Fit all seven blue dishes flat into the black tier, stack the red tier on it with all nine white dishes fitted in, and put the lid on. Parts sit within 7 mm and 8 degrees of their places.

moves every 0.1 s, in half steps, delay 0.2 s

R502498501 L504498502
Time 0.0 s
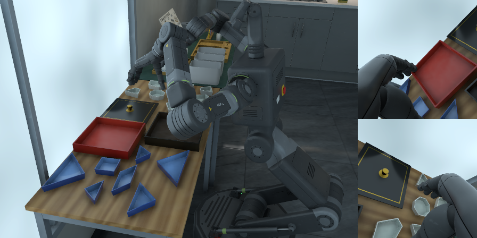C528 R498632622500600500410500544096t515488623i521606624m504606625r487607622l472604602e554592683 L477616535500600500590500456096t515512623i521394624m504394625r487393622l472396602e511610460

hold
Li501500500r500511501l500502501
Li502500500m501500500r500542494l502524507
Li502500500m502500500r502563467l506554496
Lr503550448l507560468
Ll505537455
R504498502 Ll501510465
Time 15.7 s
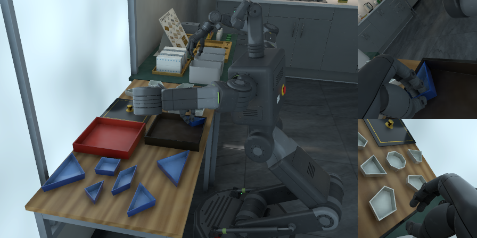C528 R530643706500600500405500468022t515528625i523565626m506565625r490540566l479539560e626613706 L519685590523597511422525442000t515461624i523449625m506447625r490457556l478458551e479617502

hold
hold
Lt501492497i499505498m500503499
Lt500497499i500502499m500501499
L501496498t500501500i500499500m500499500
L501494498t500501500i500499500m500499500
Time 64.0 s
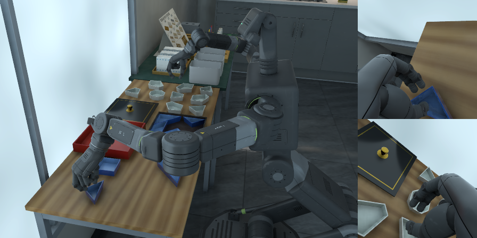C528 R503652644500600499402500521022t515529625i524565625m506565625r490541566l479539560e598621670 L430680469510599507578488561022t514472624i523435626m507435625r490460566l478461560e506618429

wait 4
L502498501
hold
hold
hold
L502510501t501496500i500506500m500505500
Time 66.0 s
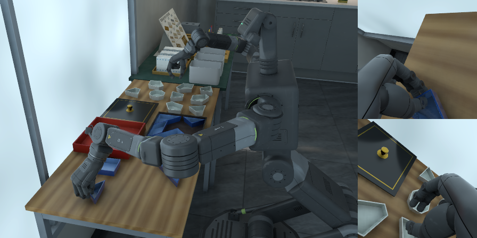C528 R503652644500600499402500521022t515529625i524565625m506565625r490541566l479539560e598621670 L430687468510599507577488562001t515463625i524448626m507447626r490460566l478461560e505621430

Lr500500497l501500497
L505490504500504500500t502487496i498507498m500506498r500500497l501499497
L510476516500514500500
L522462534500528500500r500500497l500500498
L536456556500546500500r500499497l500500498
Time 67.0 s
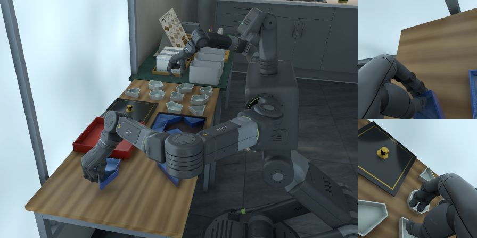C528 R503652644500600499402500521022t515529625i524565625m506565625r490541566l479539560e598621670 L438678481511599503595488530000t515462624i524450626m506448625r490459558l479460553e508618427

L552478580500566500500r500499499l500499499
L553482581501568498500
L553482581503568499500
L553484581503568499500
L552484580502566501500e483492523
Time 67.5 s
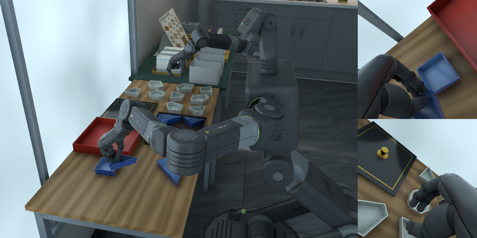C528 R503652644500600499402500521022t515529625i524565625m506565625r490541566l479539560e598621670 L450673500511599496596488476000t515462624i524450625m506448625r490458556l478459551e508615427

L552486578500568500500
L552486578500566500500
L554490579500568500500
L554494579502568501500
L554498579503568499500
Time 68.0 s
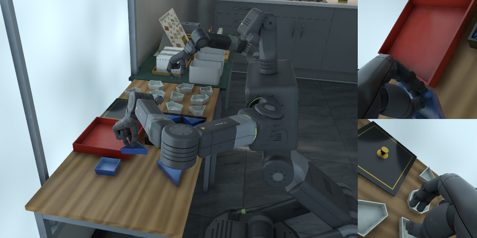C528 R503652645500600499402500521022t515529625i524565625m506565625r490541566l479539560e598622670 L462670519508599491569488429000t515462624i524450625m506448625r490458556l478458551e504614432

L552500578501568498500e468506556
L551502578500566500500e468508562
L552502578500568500500e469510569
L554504579502566501500e471516575
L555504577502568501500e472516582
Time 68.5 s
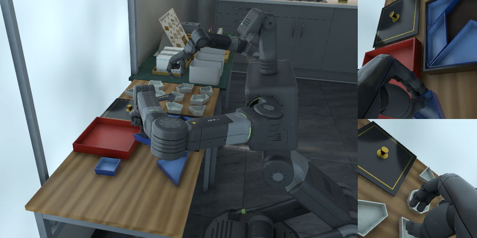C528 R503652645500600499402500521022t515529625i524565625m506565625r490541566l479539560e598622670 L474670538502599488522488403000t515462624i524450625m506448625r490458556l478458551e497616444

L555508577502568501500
L551508576501568498500
L551508578501566498500
L552508578500566500500
L553508577502566501500t503486495m499506497r499499499e495516609
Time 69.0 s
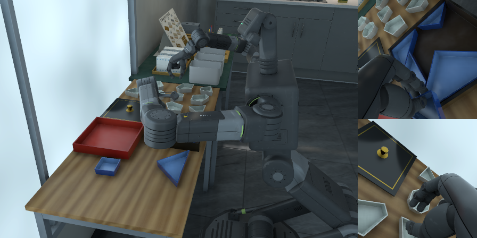C528 R503652645500600499402500521022t515529625i524565625m506565625r490541566l479539560e598622670 L486671557496599489468489406000t515462624i524450625m506448625r490458556l478458551e491620464

L552510574502566501500e503514611
L546508564502558501500e507512602
L538506552500546500500e511510584
L525504533500530500500
hold
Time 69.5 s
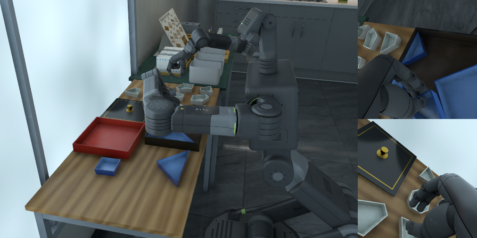C528 R503652645500600499402500521022t515529625i524565625m506565625r490541566l479539560e598621670 L498674575492599493424489435000t515462624i524450625m506448625r490457556l478458551e490624488

hold
hold
hold
hold
hold
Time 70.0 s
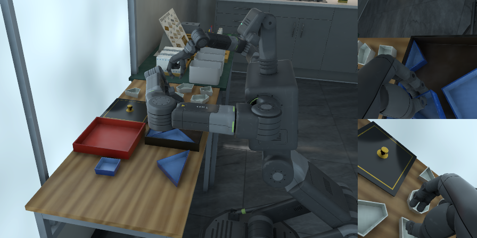C528 R503652645500600499402500521022t515529625i524565625m506565625r490541566l479539560e598622670 L501675579491599494417489446000t515462624i524450625m506448625r489457556l478458551e491625495

hold
L502496496
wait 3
L503506499505490498500
L504514500508482497500
L503526497506484496500
L503530497
L503534499
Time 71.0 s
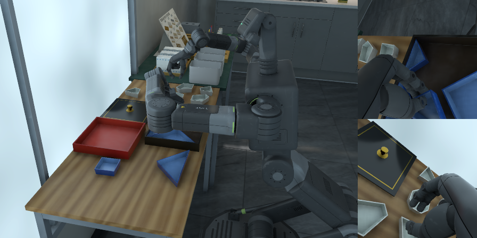C528 R503652645500600499402500521022t515529625i524565625m506565625r490541566l479539560e598622670 L501676579492600496420491441000t515462624i524450625m506448625r489457556l478458551e490627493

L503532499
L501526498
L502520496
L501514498
L501510498
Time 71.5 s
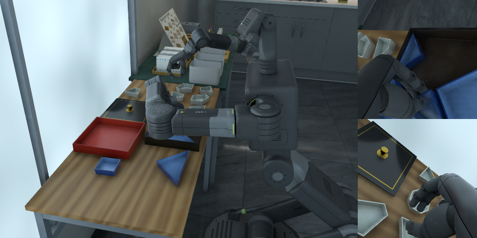C528 R503652645500600499402500521022t515529625i524565625m506565625r490541566l479539560e598622670 L501684579494600497421493439000t515462624i524450625m506448625r489457556l478458551e491632492

L501504498
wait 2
Lt502490496i498506498m500504497
L501496498t501497499i499502499m500502499
Lt500501500i500499500m500499500
L501494498t500501500
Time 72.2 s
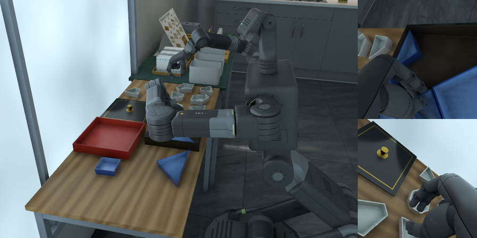C528 R503652645500600499402500521022t515529625i524565625m506565625r490541566l479539560e598622670 L501686579493600497421493439000t515462624i524450626m506448625r489457556l478458551e491633492

L501494498t500501500i500498500m500498500
L501490498t500502500i500498500m500497500
L502476496t500505500i500493500m500493500r500501501l500501501e500482500
L502458495500498500500t500509500i500488500m500489500r500501502e497472497
L501448483500488500500t500506500i500488500r500502506l501502505e494466480
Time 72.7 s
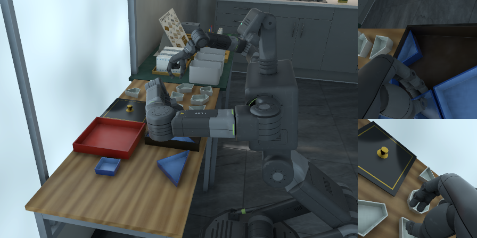C528 R503652645500600499402500521022t515529625i524565625m506565625r490541566l479539560e598622670 L501685579494600497421493439003t515465624i524447626m506445625r489457556l478458551e491633492

L500454467500478500500i499493500m500495500r500501504l501501504
L495464443499460502500r500501507
L494474421499446502500l501501503
L494480407497436501500r500501503
L493486405498436499500r500500502l501501502e511466382
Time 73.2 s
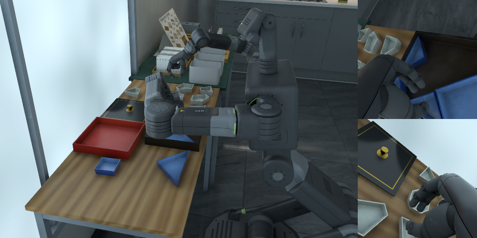C528 R503652645500600499402500521022t515529625i524565625m506565625r490541566l479539560e598622670 L501676574493600496430492429022t515472624i524435626m506435625r490459562l478460555e489626484

L492488406498434499500l500500502
L493492409498434499500
L494496407498434499500
L494500407496436498500
L492506406496436498500
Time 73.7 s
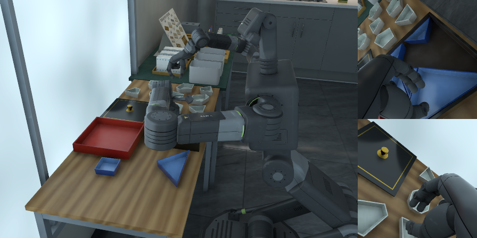C528 R503652645500600499402500521022t515529625i524565625m506565625r490541566l479539560e598621670 L499673553496600491476491403023t515472624i523435626m506434625r490460566l479461559e492619456

L491510408496436498500e544492412
L491520408498436499500e548500418
L493528413498440499500e547508429
L495528428498450499500
L498524446498462499500
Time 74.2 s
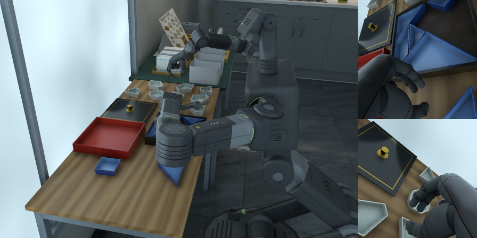C528 R503652645500600499402500521022t515529625i524565625m506565625r490541566l479539560e598622670 L496675531502599489527489404023t515472624i523435626m506434625r490460566l479461559e502617434

L498514471498478499500
L499504488
hold
hold
hold
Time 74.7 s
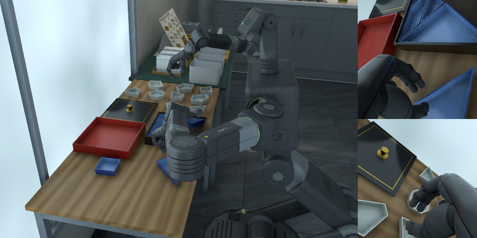C528 R503652644500600499402500521022t515529625i524565625m506565625r490541566l479539560e598621670 L496680520506599490552488415023t515472624i523435626m506434625r490460566l479461559e509619426

L503510499t500495500i500506500m500505500
L501524498
L503532499t500495500i500506500m500505500
L501530498t500496500i500506500m500505500
L503524499t500496500i500506500m500505500
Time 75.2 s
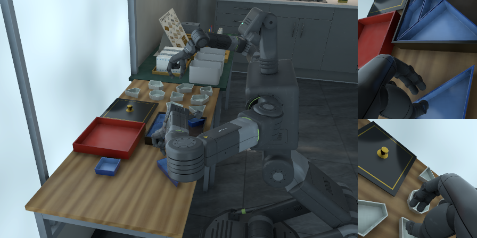C528 R503652645500600499402500521022t515529625i524565625m506565625r490541566l479539560e598621670 L495683520506599489552488415014t515468624i523440626m506439625r490460566l479461559e508620426

L501516498t500496500i500506500m500505500
L501508498t500496500i500506500m500505500
Lt500495500m500505500
Lt500498500m500502500
Lt501488496i498508497m500505497r500500498l500499499
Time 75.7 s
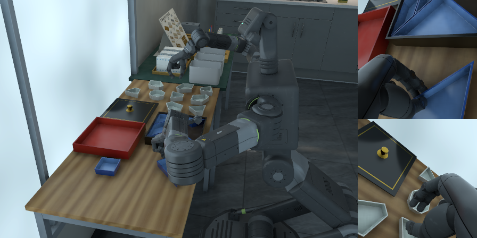C528 R503652645500600499402500521022t515529625i524565625m506565625r490541566l479539560e598621670 L495687520506599489552488415001t515463625i524447626m506446626r490460566l479461559e508623426

Lt503476489i496514494m499510494r500500497l501499498
Lt504467483i495518491m499514491l501499497
Lr500500497
L503488499i495518492m500514492r500500497l501500498
L502470501r500500497l500500498
L504444506r500500497l500500498
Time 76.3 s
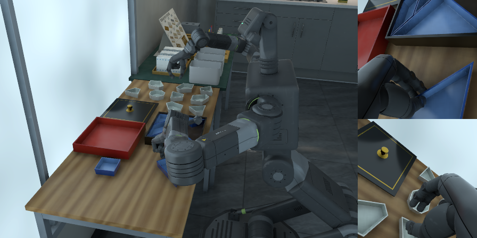C528 R503652645500600499402500521022t515529625i524565625m506565625r490541566l479539560e598621670 L496688520506599489552488415000t514461624i523449626m503449624r490460563l479460556e508623426

L505420513e492454512
L511414525t505467483r500499497l500499498
L513428534498500499500
L521454556
L528474579497500497500r500499498l500499498
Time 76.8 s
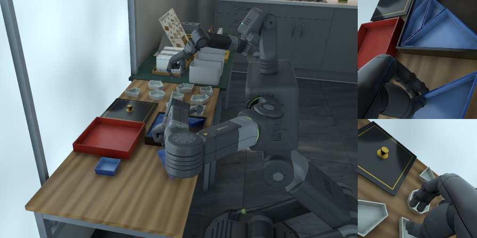C528 R503652644500600499402500521022t515529625i524565625m506565625r490541566l479539560e598621670 L496675522506599490552488415000t514461624i526451625m506448625r490459559l479460554e507617428

L534486599
L536492606496498498500e443478626
L537496607496498498500e453480628
L538500605e465484631
L538504605498500499500t506467483i493516492r500499499e475494629
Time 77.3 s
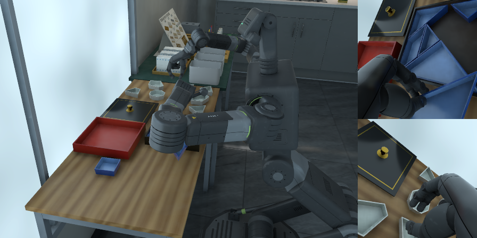C528 R503652645500600499402500521022t515529625i524565625m506565625r490541566l479539560e598621670 L502669541508599488552485416000t514461624i526451625m506448625r490458556l478458551e496611449

L536510604498498499500e484500629
L535512602499498497500e493504622
L535516597497498497500e501510619
L530514584e508508600
L525512566
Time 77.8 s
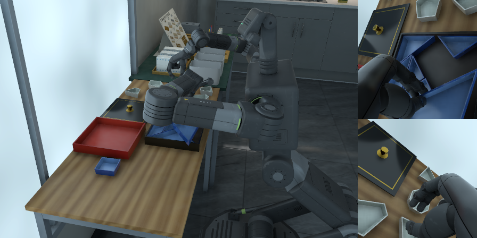C528 R503652645500600499402500521022t515529625i524565625m506565625r490541566l479539560e598622670 L511671566509598485553482417000t514461624i524450625m506448625r490457555l478458551e490610479

L516506542
L510504518500500500500
hold
hold
L501496498
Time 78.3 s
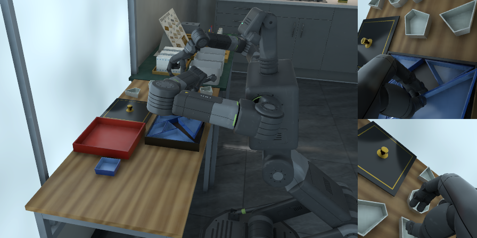C528 R503652645500600499402500521022t515529625i524565625m506565625r490541566l479539560e598621670 L516674581510598484553481417000t514461624i524450626m506448625r490457555l478458551e492611495

L501498498500498500500
L500510500497488501500
L498524499495478502500
L498534499495480502500
L498534499
L501534498
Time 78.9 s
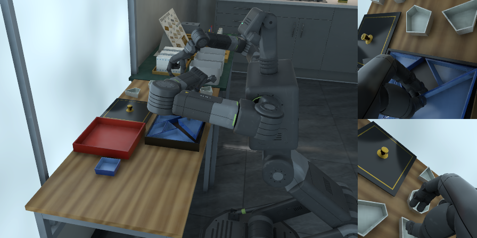C528 R503652645500600499402500521022t515529625i524565625m506565625r490541566l479539560e598621670 L516676581511598483558480421000t514461624i524450625m506448625r490457555l478458551e492612497

L502530496
L502526496
L503520499
L503514499
L501508498
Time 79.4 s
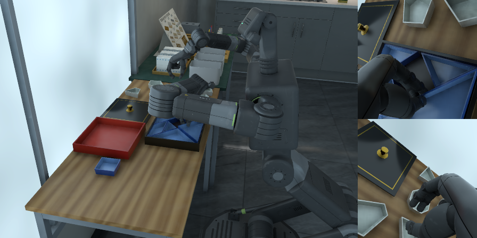C528 R503652645500600499402500521022t515529625i524565625m506565625r490541566l479539560e598621670 L515684581511598482562479424000t514461624i524450626m506448625r490457555l478458551e492617499

L501504498t507466482
hold
hold
Lt503482493i497509496m500507496
L501498498t500501500i500501500m500501500
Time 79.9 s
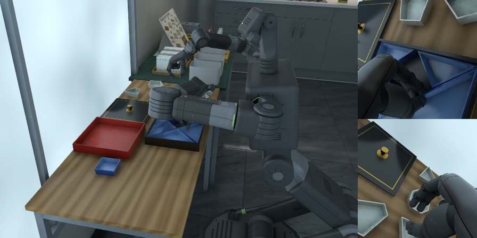C528 R503652645500600499402500521022t515529625i524565625m506565625r490541566l479539560e598621670 L516686581511598482562479424000t515461624i524450625m506448625r490457555l478458551e492618499

Li500499500m500499500
L502496496t500501500i500498500m500498500
L502496496t500501500i500496501m500497500
L502490496t500501499i500498499m500497500e501490503
L501474498t501507499i500489498m500492500r500501504l500501503e500478500
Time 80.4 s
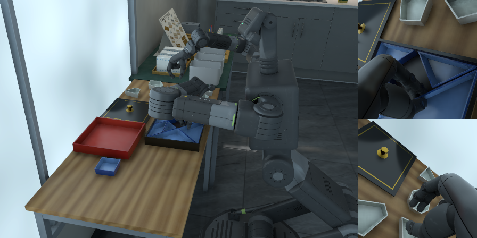C528 R503652645500600499402500521022t515529625i524565625m506565625r490541566l479539560e598621670 L516686581511598482562479424001t514465625i523450625m506447625r490457555l478458551e492618499

L500454496t501509500i500484499m500490501
L492442488502498501500t501506500i501486500r500502507l501502506
L481444474504494502500t500501500i501494501m500496500r500501504l500501504
L458458448505486504500l500500503
L436470423508480506500r500500502l500500502
